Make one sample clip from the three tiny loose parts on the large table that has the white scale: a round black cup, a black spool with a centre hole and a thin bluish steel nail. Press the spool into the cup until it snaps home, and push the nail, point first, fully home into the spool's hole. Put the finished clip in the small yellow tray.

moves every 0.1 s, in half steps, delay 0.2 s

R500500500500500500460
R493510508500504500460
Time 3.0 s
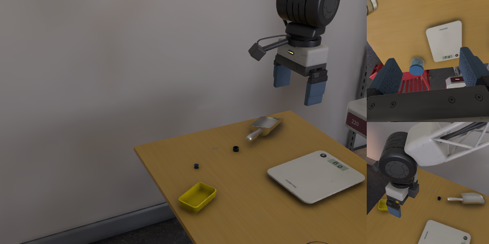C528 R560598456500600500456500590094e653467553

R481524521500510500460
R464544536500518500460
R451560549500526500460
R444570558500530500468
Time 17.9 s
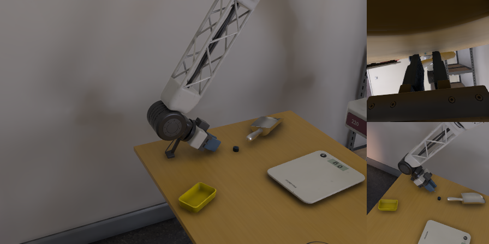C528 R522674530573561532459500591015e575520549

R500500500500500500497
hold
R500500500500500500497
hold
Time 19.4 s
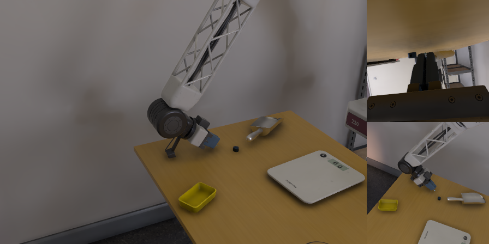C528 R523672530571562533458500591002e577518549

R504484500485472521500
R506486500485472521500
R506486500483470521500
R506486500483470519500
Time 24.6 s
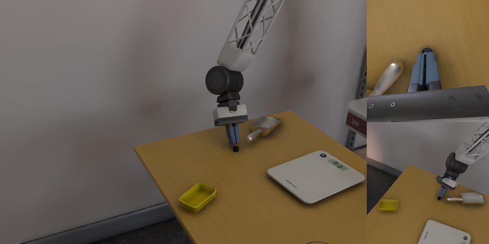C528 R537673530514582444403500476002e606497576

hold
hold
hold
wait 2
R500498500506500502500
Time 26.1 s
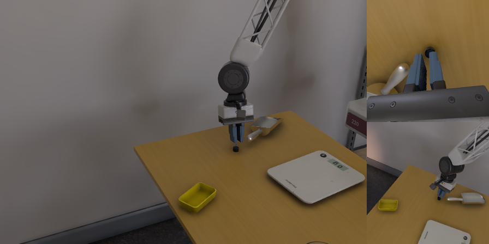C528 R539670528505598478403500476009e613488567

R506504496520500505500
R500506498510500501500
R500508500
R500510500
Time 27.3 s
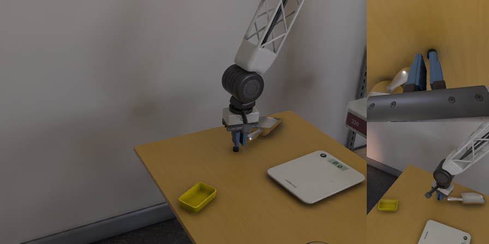C528 R540671526499600500403499476009e614487560

R496494494
R489496489
R493506488
R497514490
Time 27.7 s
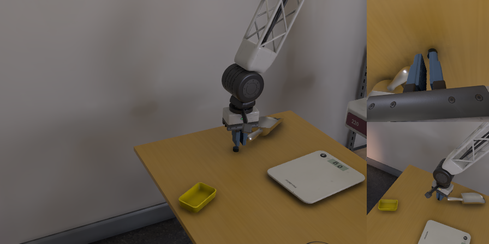C528 R540670526500600500403500476009e614487560

R500512494
hold
hold
hold
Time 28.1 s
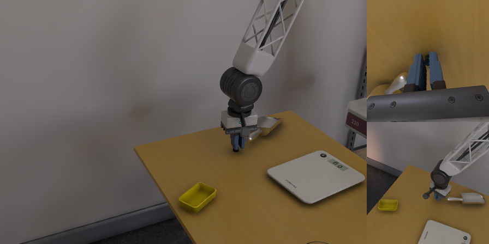C528 R539672524500600500403500476009e613488558

R500498500500500500491
hold
hold
hold
hold
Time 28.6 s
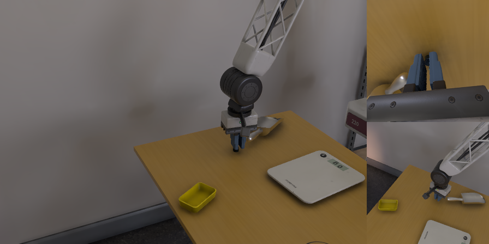C528 R539672524500600500403500476003e613488558

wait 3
R495482490
R489466477
R475458451
R466464430
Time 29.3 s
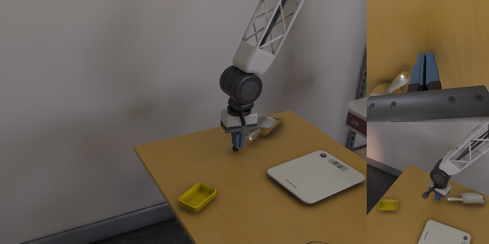C528 R538669522500600500403500476001e613488558

R459472416
R456478413
R454486411
R454490409
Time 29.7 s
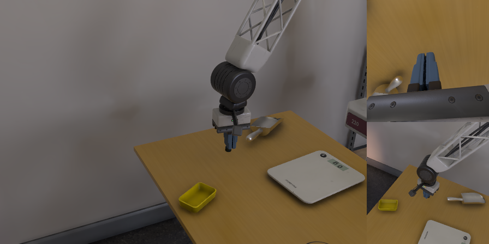C528 R530662507500600500403500476001e614487553

R454494409
R456496411
R456500411
R454502411
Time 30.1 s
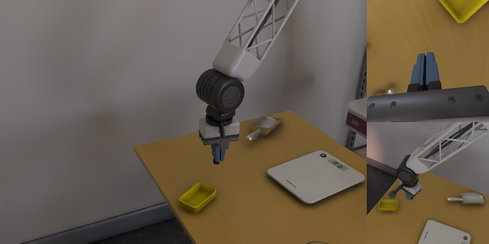C528 R521660487500600500403500476001e610493544

R456506413
R461510422
R472512444
R482510467
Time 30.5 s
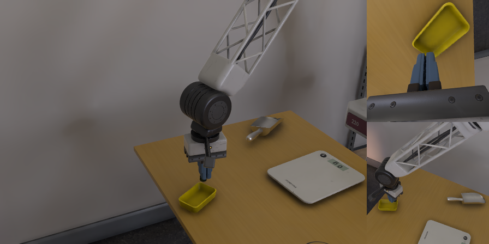C528 R511661468500600500403501476001e604501534

R491506485
hold
hold
hold
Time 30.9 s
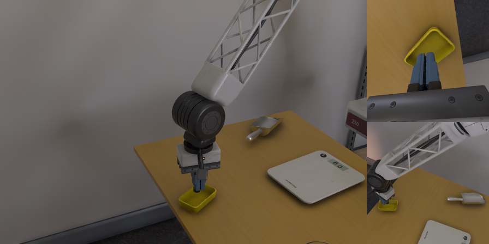C528 R508663462500600500403500476001e600506528

hold
R500516500
R500532500
R500536502
R500528500
R500522500
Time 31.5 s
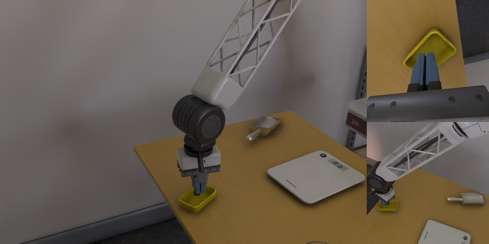C528 R508666462500600500403500476001e599507527

R500514500
hold
hold
hold
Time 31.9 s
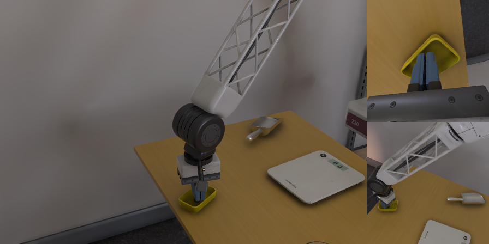C528 R508671462500600500403500476001e597510526

R500500500500500500514
hold
hold
hold
hold
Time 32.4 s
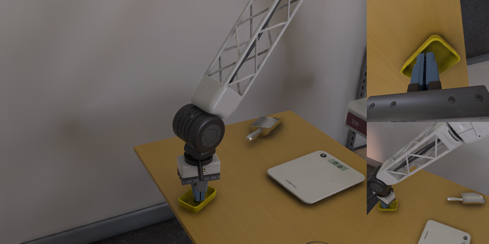C528 R508671462500600500403500476001e597510526

hold
R500498500
R500488500
R500472500
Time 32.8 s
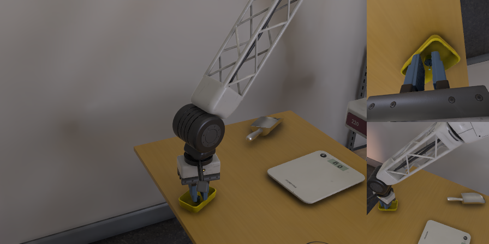C528 R508671462500600500403500476015e597510526

R500452500
R500438500
R500438500
R500448500
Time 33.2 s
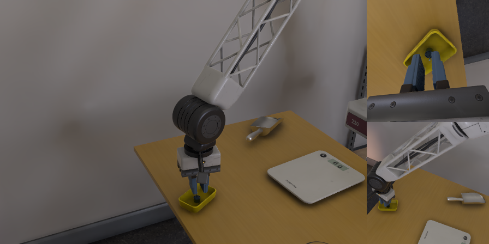C528 R508663462500600500403500476015e599507528

R500468500
R500480500
hold
hold
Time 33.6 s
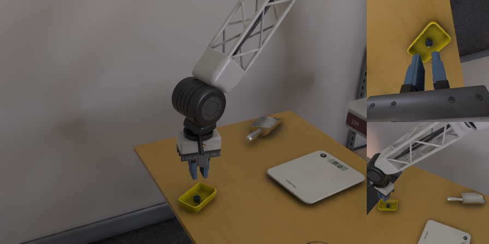C528 R508654462500600500403500476015e604501531

hold
hold
hold
hold
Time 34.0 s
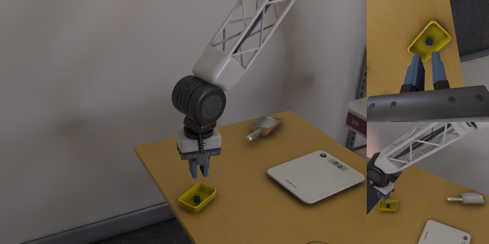C528 R508653462500600500403500476015e604501531

hold
hold
hold
hold
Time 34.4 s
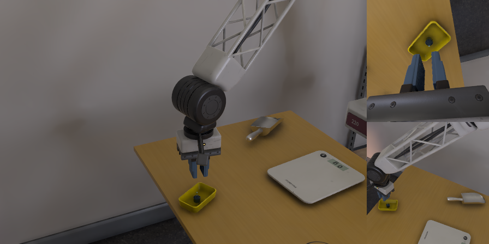C528 R508653462500600500403500476015e604501531

done
